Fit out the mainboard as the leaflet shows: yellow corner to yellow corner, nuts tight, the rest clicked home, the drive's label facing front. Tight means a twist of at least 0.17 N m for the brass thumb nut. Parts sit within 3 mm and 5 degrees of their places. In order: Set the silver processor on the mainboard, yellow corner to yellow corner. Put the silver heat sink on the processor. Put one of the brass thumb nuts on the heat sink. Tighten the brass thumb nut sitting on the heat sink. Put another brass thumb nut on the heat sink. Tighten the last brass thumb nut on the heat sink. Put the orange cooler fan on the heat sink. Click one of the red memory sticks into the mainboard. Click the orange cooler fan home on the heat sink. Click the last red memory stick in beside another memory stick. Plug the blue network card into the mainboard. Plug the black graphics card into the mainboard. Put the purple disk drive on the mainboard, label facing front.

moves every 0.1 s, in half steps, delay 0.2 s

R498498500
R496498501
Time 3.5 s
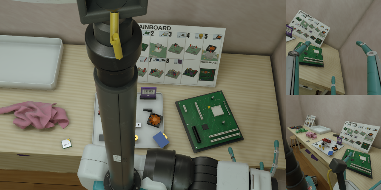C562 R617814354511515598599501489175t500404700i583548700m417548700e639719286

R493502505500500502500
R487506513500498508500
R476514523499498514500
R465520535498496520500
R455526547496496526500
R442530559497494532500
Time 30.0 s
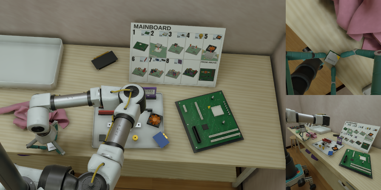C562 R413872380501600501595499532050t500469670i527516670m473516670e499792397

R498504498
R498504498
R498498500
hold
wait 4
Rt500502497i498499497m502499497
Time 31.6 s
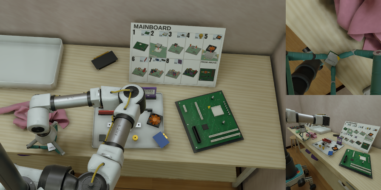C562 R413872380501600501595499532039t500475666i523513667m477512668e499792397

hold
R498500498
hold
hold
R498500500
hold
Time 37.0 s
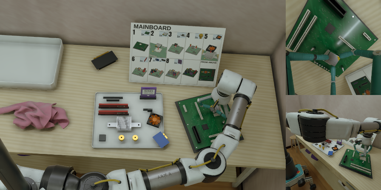C562 R594860422501600508458493591037t500478665i523513668m477513668e562782332

R510510500t500499501i494499498m506499498
hold
Ri495498498m505498498
Rt500501499i494498497m505498497
Ri493497497m506497497
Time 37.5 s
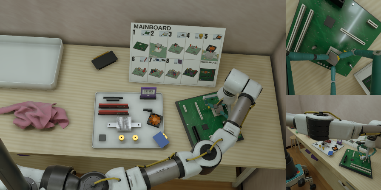C562 R600863423498600505473495596038t500477666i523512668m477512668e559784339

Rt500502499m507498497
hold
hold
hold
hold
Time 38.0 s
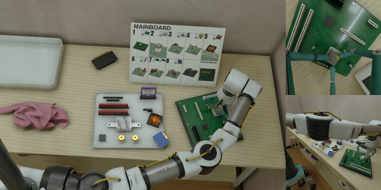C562 R600864424499600505473495596035t500479665i523511667m477511667e559784339

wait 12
R497492497498498500500
R496488499
R494490499496496499500
R494494499494496499500
R496500499
R496502499
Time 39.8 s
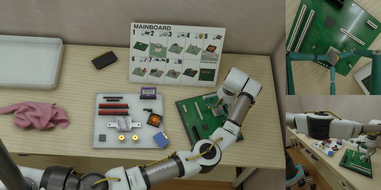C562 R599863424499600504472496596035t500479665i523511667m477511667e559784340

hold
R497500497
hold
hold
hold
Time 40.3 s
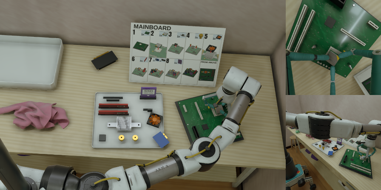C562 R599864424499600502471498596035t500479665i523511667m477511667e558784342

hold
hold
R497494497
hold
hold
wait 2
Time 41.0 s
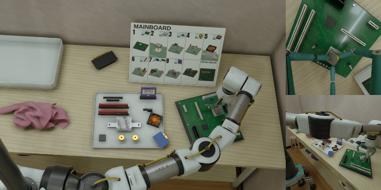C562 R599864423499600502471498596035t500479665i523511667m477511667e558784342

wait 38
R495496497
R493496496500502500500
R491498496500504500500
R491498496
R490500498500504500500
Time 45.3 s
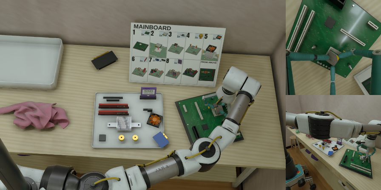C562 R599863423499600502471498596035t500479665i523511667m477511667e559784342

R490498498500504500500
R492500498500504500500
R495500497
R495502497
R495502497
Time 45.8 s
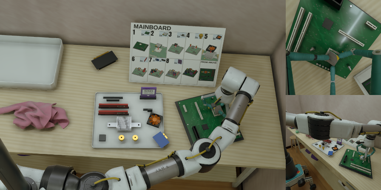C562 R598864423499600502474498596035t500479665i523510667m477511667e559784341

R497502497
R497502497
R497502497
R496502499
R496502499
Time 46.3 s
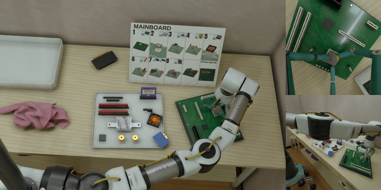C562 R598865423499600501474498597035t500479665i523510667m477511667e559785341

R496502499
hold
R497500497
hold
hold
Rt500499500i494500498m506499498
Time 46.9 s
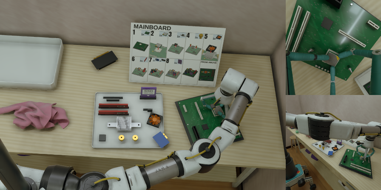C562 R598866423499600502474498597035t500479665i523510667m476511667e559785341

Rt500496501i497502499m503501499
Rt500492502i501504500m499503500
Rt500492503i503505501m498504501
Rt500493502i503505501
Rt500498501i502502501m498502501
hold
R500500498498498500500m498502500
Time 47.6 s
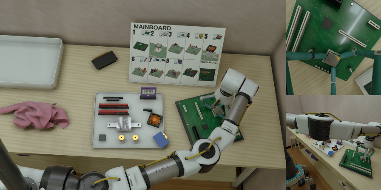C562 R598866423499600502474498597045t500471668i525514667m475514667e559785341

R500500498496496499500t500505500i496497500m504498500
Rt500509500m507495500
R498496498498498498500t500505500i496497500m504497500
Rt500502498i497498498m502499498
Rt500502497i495498497m503499497
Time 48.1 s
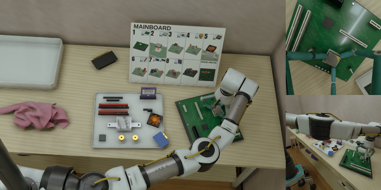C562 R598867423499600500473500596044t500473668i525514668m475514668e558785342

hold
Ri496499498
R499496496t500501500m504500499
hold
R501496496500498500500
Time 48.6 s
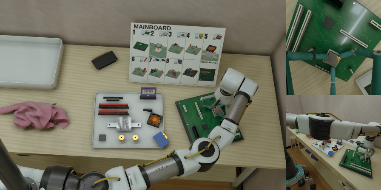C562 R598867423500600500473500596042t500475666i524513668m475513667e558785342

R500496498500496500500m504500498
R500498500500494500500
R500498502i495499498
R497496503500498500500t500499500
R493496503500504500500
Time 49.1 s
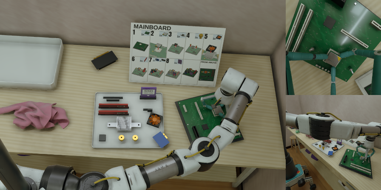C562 R599867423500600500471500596042t500475667i526514668m476513667e558785342

R491496502500508500500
R490496500500510500500i494500498
R490496498500508500500m503501500
R493496496500506500500
R495496493500502500500
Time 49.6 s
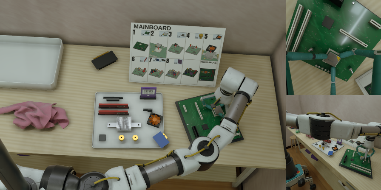C562 R598867423500600500474500597042t500474667i525513667m475513667e558785343

R497498493500498500500
R499498494500496500500
R501496494500494500500m505499498
R503496497t500500501
Rt500502500i497498499m504498499
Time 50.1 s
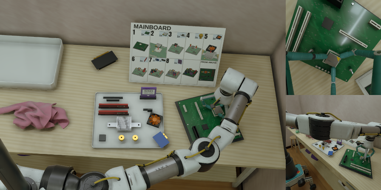C562 R598867423500600500474500597043t500474667i524514667m475514668e558785342

R498496500
R496496501t500502499m503498499
hold
hold
Ri495499499
